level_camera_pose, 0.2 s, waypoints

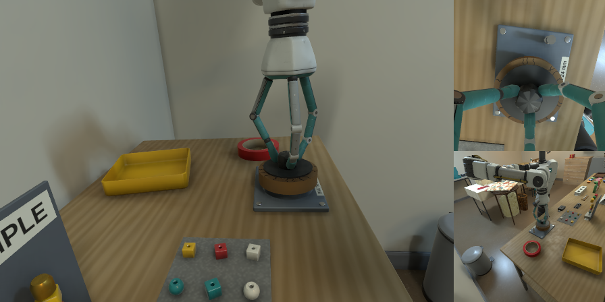R 95 200 449, 0 100 -1, 86 -1 -51, 28, tips 0 -21 200, 18 10 199, -18 11 199. Base. Camera 270, -3 37 93, 100 8 0
R524550362500600499586499449028t500500500i500500500m500500500 B500500500

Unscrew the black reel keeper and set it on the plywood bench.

R524550362501600500584500555014t500516496i483490494m518490494
